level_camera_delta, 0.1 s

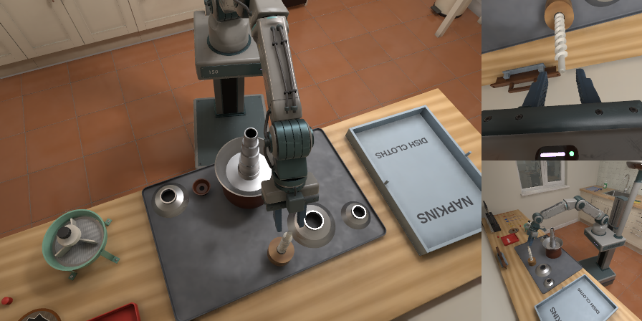R 112 680 214, 9 90 -43, 98 0 21, 40. Camera 929, 0 88 48, 100 0 0

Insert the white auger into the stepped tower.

R501507496
